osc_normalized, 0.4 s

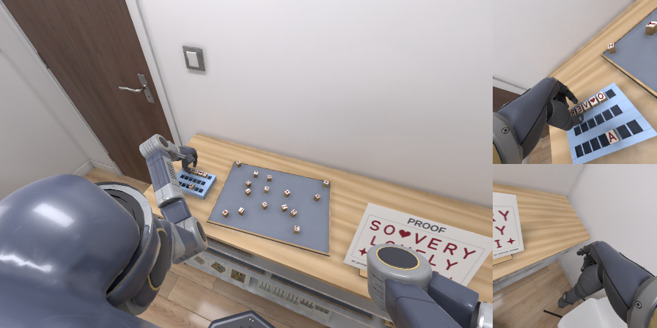R 334 -444 257, 0 0 -100, 68 -73 0, 72, tips 15 -12 123, 15 106 124, 6 44 75, -10 40 66, -22 39 60. L 460 541 63, 0 0 -100, -98 -19 0, 12, tips 15 -28 125, 16 -66 126, 6 -43 73, -10 -41 65, -22 -40 58. Base. Head 32 47. Camera 101 44 701, 58 36 -73, 53 -85 0

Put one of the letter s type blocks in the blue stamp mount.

[0.000, 0.000, 0.000, 0.000, 0.000, 0.000, -0.49, 0.000, 0.000, 0.000, 0.000, 0.000, 0.000, 0.000, 0.000, 0.000, 0.000, 0.000, 0.000, 0.000, 0.000, 0.000, 0.064, -0.525, 0.075, 0.003, -0.001, -0.155, 0.74, 0.000, 0.000, 0.000, 0.000, 0.000, 0.000, 0.002, -0.006, 0.011, 0.000, 0.000, 0.000, 0.005, 0.006, 0.004, 0.000, 0.000, 0.000, 0.000, 0.000]
